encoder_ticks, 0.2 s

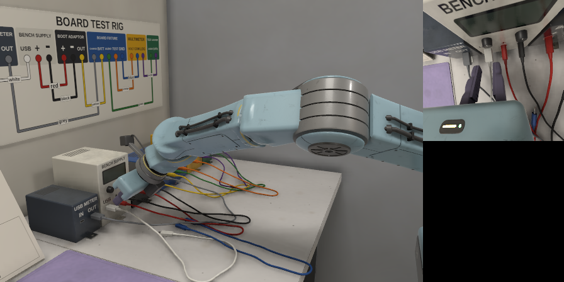R joints -47 70 -64 78 -76 -38 -33, 788 181 75, 70 2 -71, 3 -100 0, 22. Torso joints 462. Base. Camera 279 797 393, 42 -88 -24, -90 -43 0
1513,2840,1316,2930,1178,1614,1669,22,462,0,0,2048

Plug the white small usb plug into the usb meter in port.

1461,2785,1319,3066,1281,1610,1497,22,462,0,0,2048
